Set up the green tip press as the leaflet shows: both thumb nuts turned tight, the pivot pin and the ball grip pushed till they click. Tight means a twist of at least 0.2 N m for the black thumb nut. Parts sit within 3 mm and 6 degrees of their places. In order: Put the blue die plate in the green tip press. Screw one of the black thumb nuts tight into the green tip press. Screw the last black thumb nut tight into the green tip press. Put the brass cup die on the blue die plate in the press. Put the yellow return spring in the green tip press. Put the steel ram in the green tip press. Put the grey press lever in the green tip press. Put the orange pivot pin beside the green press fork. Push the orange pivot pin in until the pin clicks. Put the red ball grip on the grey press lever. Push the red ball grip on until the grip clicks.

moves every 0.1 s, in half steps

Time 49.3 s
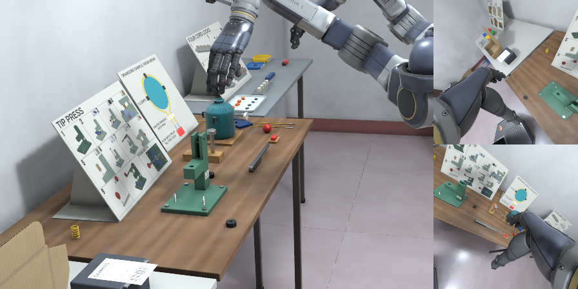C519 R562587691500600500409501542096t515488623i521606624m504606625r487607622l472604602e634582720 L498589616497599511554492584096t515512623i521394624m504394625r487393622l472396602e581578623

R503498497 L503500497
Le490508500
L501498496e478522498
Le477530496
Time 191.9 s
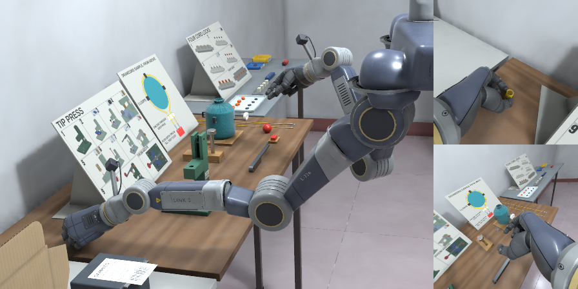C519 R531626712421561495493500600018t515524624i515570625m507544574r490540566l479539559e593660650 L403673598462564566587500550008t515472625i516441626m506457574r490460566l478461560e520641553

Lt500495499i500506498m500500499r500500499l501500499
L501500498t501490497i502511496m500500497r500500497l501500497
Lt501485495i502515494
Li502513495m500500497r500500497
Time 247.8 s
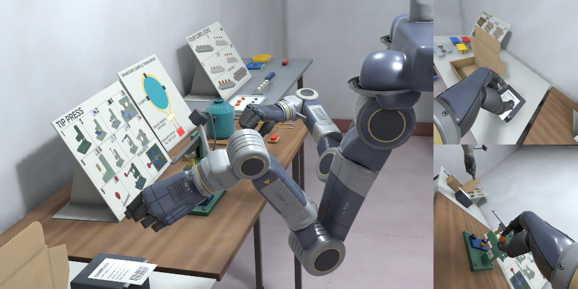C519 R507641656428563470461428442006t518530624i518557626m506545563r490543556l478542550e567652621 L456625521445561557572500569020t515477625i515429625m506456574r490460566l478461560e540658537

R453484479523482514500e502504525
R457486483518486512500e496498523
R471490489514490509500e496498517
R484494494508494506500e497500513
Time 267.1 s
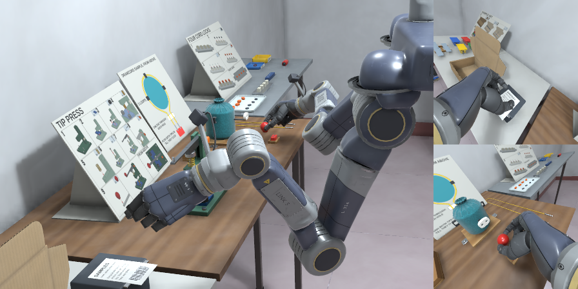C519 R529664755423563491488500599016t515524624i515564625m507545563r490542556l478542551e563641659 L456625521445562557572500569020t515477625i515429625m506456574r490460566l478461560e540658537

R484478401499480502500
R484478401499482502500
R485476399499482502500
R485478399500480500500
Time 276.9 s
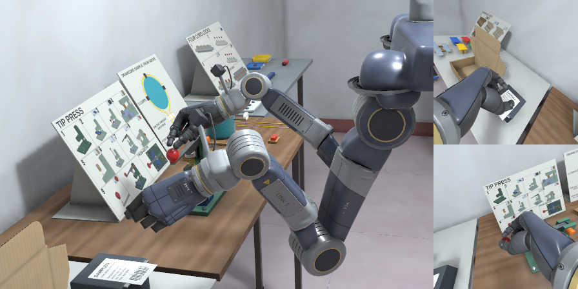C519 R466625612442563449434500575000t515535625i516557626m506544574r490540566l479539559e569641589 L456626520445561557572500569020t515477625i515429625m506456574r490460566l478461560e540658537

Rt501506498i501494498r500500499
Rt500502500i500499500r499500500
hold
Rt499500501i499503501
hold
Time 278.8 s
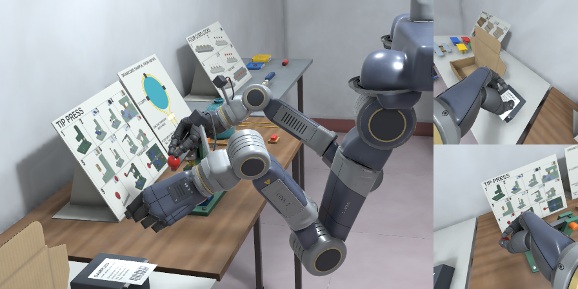C519 R466631612440562448434499575000t516537625i516556626m506544574r490540566l479539559e573645591 L456625520445561557572500569020t515477625i515429625m506456574r490460566l478461560e540658537

R502530501
R503532500t499501499
R503534500t498501499
R503536500
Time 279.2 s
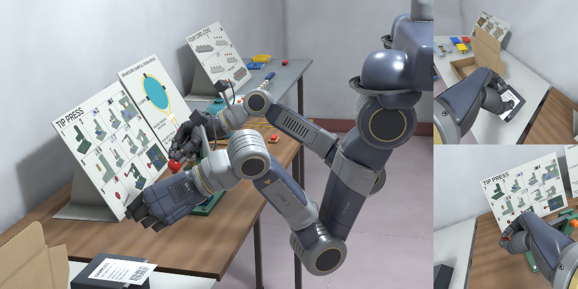C519 R466634612440561448434498575000t516536624i517556626m506544574r490540566l479539559e575646592 L456625520445561557572500569020t515477625i515429625m506456574r490460566l478461560e540658537

R502538501
R502538501t497502499
Rt497503499i498501500
R502524501
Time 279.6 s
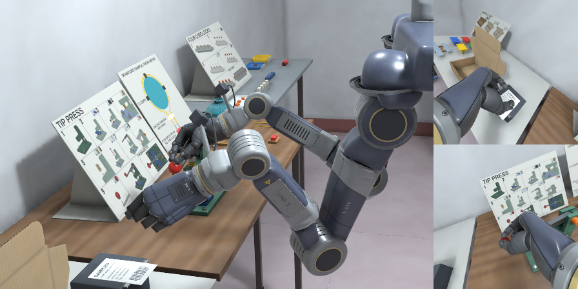C519 R466635612439560448434498575000t516536624i517556626m506544574r490540566l479539559e576647593 L456625520445561557572500569020t515477625i515429625m506456574r490460566l478461560e540658537

R502514501t497504499
R502502501t497504499
R502490501
R502482501t497504499i498500500e483480486
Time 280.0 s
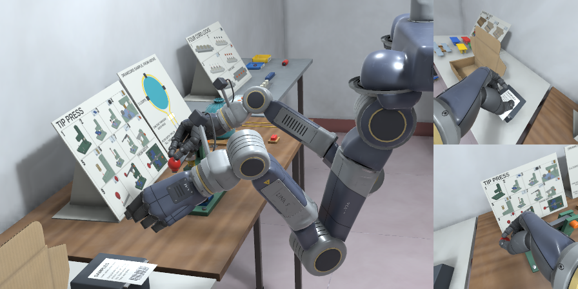C519 R466631612441562448434499575000t515536624i516556626m506544574r490540566l479539559e574646592 L456626520445562557572500569020t515477625i515429625m506456574r490460566l478461560e540658537

R502476501t497505499
R503476500
R502476501
R503482503i499498499
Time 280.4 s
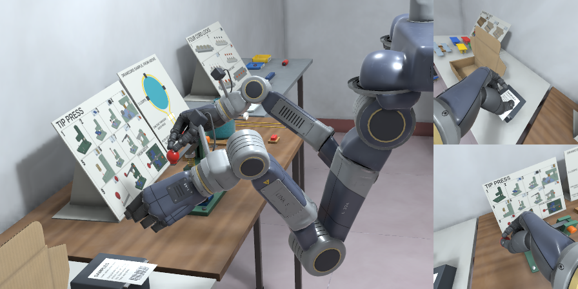C519 R466626612442563449434500575000t513540624i516557626m506544574r490540566l479539559e570642590 L456626520445562557572500569020t515477625i515429625m506456574r490460566l478461560e540658537

R503490503t499501500
Rt502498501i500499500
Rt502497501
hold
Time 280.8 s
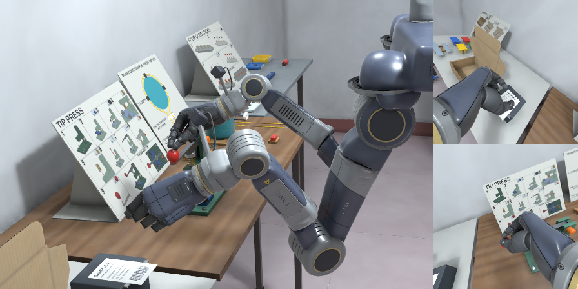C519 R466626612442563449434500575000t514539624i516556626m506544574r490540566l479539559e570641589 L456625520445561557572500569020t515477625i515429625m506456574r490460566l478461560e540658537

Rt501491500i499508500
Rt501483500i499516500
Rt501482500i499518500
Rt500487500
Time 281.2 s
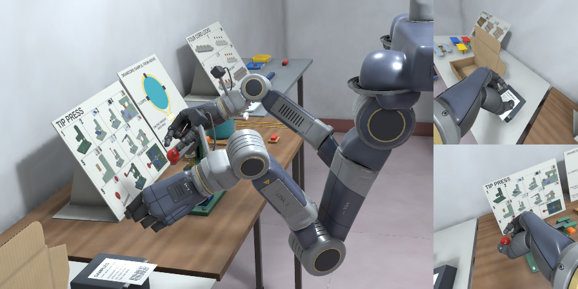C519 R466626612442563449434500575020t515523625i515571626m506544574r490540566l479539559e570641589 L456625520445561557572500569020t515477625i515429625m506456574r490460566l478461560e540658537

hold
hold
hold
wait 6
R502502501
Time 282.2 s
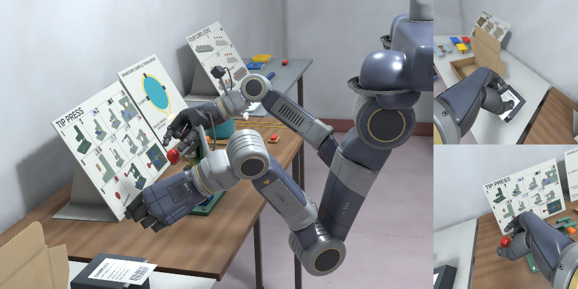C519 R466626612442563449434500575026t515519625i515575626m506544574r490540566l479539559e570641589 L456626520445561557572500569020t515477625i515429625m506456574r490460566l478461560e540658537

R500504503
R503506503
R503508503
R502512501
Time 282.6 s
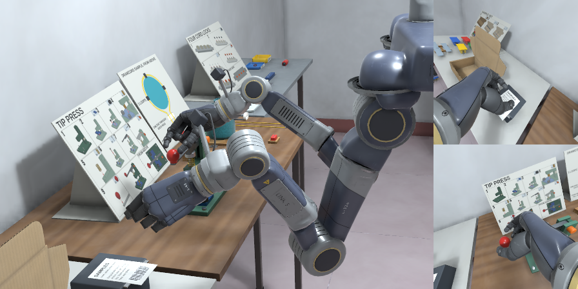C519 R466627612442563449434500575026t515519625i515575626m506544574r490540566l479539559e570642590 L456626520445561557572500569020t515477625i515429625m506456574r490460566l478461560e540658537

R503516500
R503518500
R504514501
R503510503
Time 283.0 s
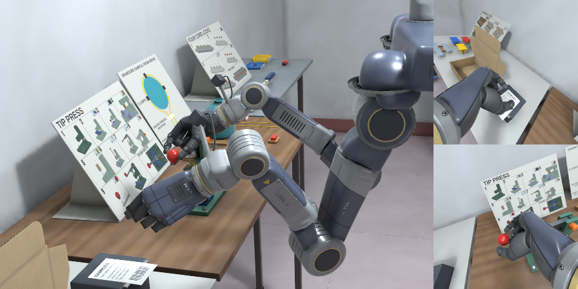C519 R465631612442563449434500575026t515519625i515575626m506544574r490540566l479539559e572644591 L456626520445561557572500569020t515477625i515429625m506456574r490460566l478461560e540658537

R502504501
hold
hold
Rt500505500i500494500
Rt500506500
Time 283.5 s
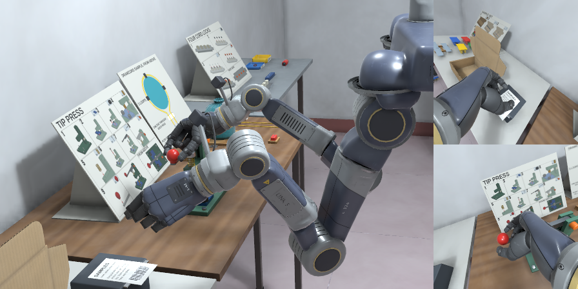C519 R465632612442563449434500575024t515519625i515574626m506544574r490540566l479539559e572644591 L456626520445561557572500569020t515477625i515429625m506456574r490460566l478461560e540658537

Rt500506500i500493500
Rt500505500i500493500
Rt500505500i500493500
Rt500503499i500495499
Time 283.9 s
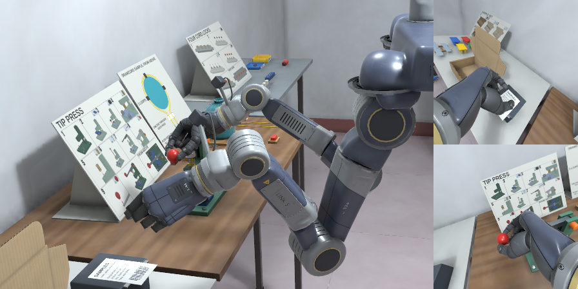C519 R465632612442563449434500575016t515525625i515568626m506544574r490540566l479539559e572644591 L456626520445561557572500569020t515477625i515429625m506456574r490460566l478461560e540658537

Rt501508498i501491497m500500498r500500498l500500499
Rt501514496i502486495m500500497r500500497l501500497
Rt501515496i502486495m500500497
Rt501516496i502485496m500500497r500500497l501501497
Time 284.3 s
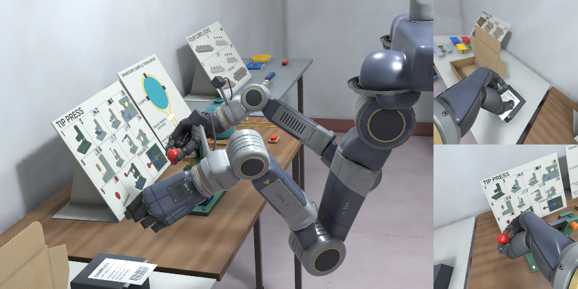C519 R465632612442563448434500575015t515526624i515566625m506544571r491540563l479539557e572644591 L456626520445561557572500569020t515477625i515429625m506456574r490460566l478461560e540658537

Rm500500497r500500497l501501497
Rt502515496m500500497
Rm500500497r499500497l500500498
hold
Rm500500497r500501497l500500498
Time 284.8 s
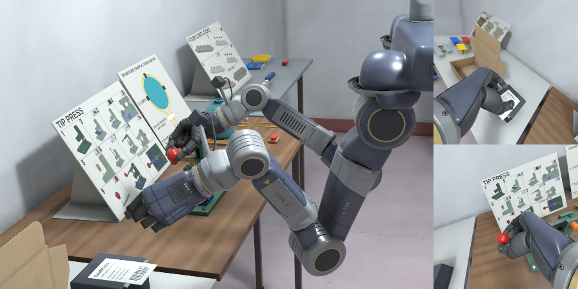C519 R465632612442563448434500575014t515526624i515566626m506544567r490540559l479540553e572644591 L456626520445561557572500569020t515477625i515429625m506456574r490460566l478461560e540658537

R502494501
R500488503m500500497r500501498l500501498
R497486503
R497488503
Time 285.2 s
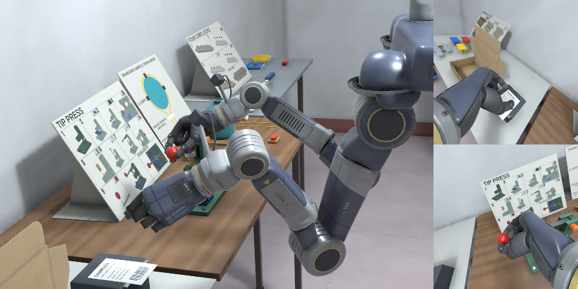C519 R465630612442563448434500575014t515526624i515567626m506544564r490541557l479541551e571643591 L456626520445562557572500569020t515477625i515429625m506456574r490460566l478461560e540658537

R499492502m500501499r500501499l500501499
hold
R503500500
R503504500t501514497r499502499
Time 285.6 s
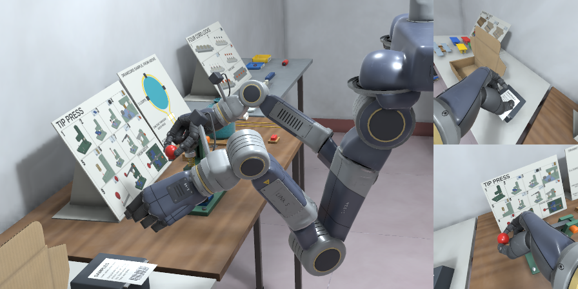C519 R464630613442563449434500575015t515526624i515567626m506545563r490542556l478542551e571643591 L456626520445562557572500569020t515477625i515429625m506456574r490460566l478461560e540658537

R503506500
R503506500
hold
hold
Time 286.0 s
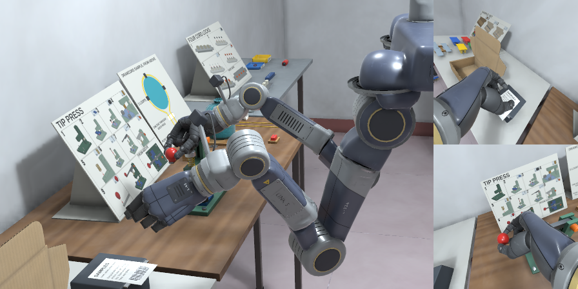C519 R464631612442563449434500575016t515525624i515567626m506545563r490543555l478542550e571643591 L456626520445561557572500569020t515477625i515429625m506456574r490460566l478461560e540658537

hold
Rt500508498i501492498
Rt501500500i500499500
Rt500498500i500502500
Rt500497500i500503500
Rt500496500i500503500
Rt500493500i500507500m500499503r500499502l500499501
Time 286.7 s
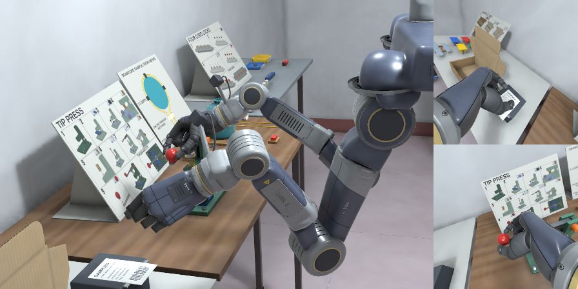C519 R464631612442563448434500575021t515522624i515570626m506545563r490543555l478542550e571643591 L456626520445561557572500569020t515477625i515429625m506456574r490460566l478461560e540658537

Rt500495500m500499507r501496504l501498505
Rm500498507r500499505l500499504
Rm500499507r500499503l501498504
Rm500500505r500501505l500499504
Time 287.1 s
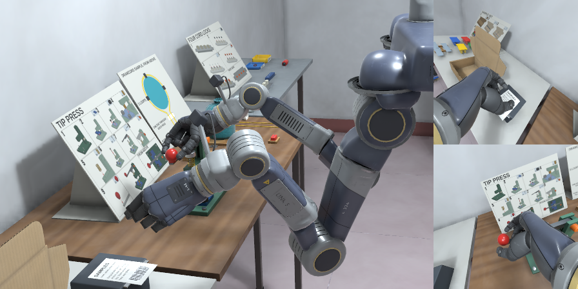C519 R464631612442563449434500575027t515518624i515576626m506543571r490541560l478539555e571643591 L456626520445561557572500569020t515477625i515429625m506456574r490460566l478461560e540658537

R508494506l501499504
R517484514l500501503
R525472520r500500502l501500502
R528462523m500500501l500500501
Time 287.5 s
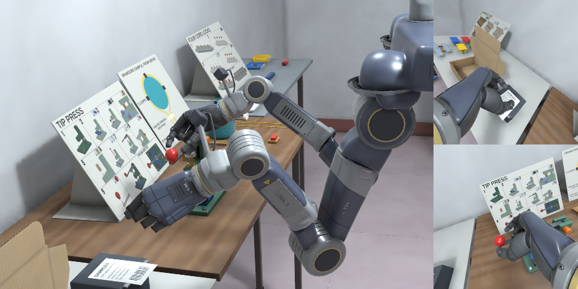C519 R468627615441563449434500575027t515517624i515576626m506543574r490541565l479539559e571643591 L456626520445561557572500569020t515477625i515429625m506456574r490460566l478461560e540658537

R528454523r500499501
R525448520r500499501
R522444518t500501500
R522444518e466464490
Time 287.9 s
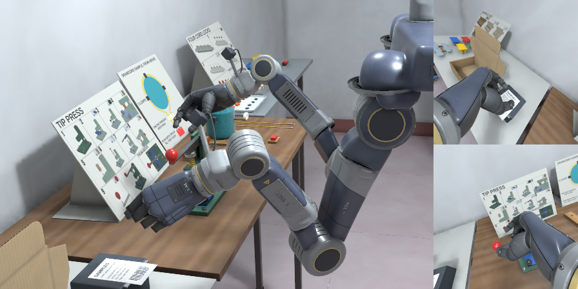C519 R473615620441563449434500575027t515518624i515576626m506543574r490540566l478539559e566639591 L456626520445561557572500569020t515477625i515429625m506456574r490460566l478461560e540658537

R520450517
R518456515
R514466511
R509478508
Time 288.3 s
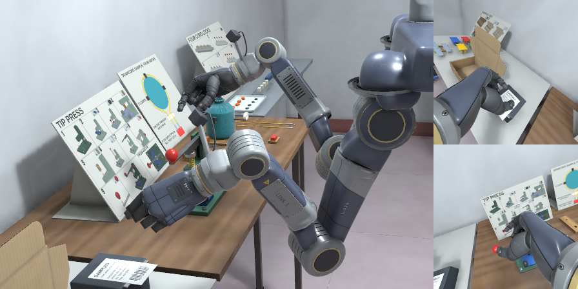C519 R476607622441563449434500575027t515518624i515576626m506543574r490540566l478539559e560633590 L456626520445561557572500569020t515477625i515429625m506456574r490460566l478461560e540658537

R506486505
hold
hold
hold
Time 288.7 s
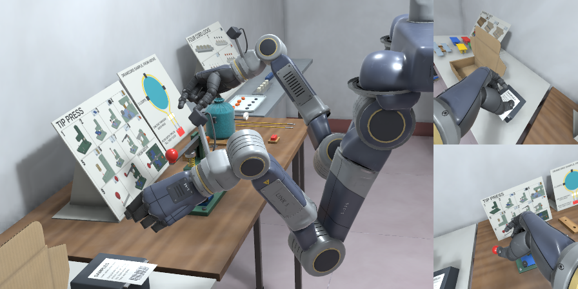C519 R476606623441563449434500575027t515518624i515576626m506543574r490540566l478539559e559632590 L456626520445561557572500569020t515477625i515429625m506456574r490460566l478461560e540658537

hold
hold
hold
hold
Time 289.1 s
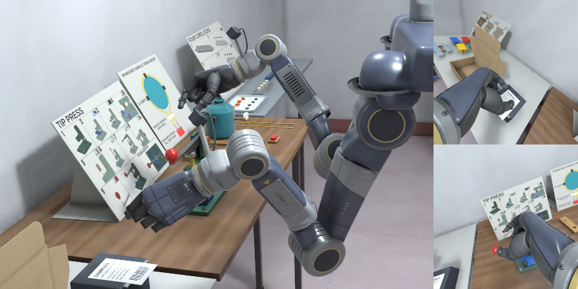C519 R476606623442563449434500575027t515518624i515576626m506543574r490540566l478539559e559632590 L456626520445561557572500569020t515477625i515429625m506456574r490460566l478461560e540658537

hold
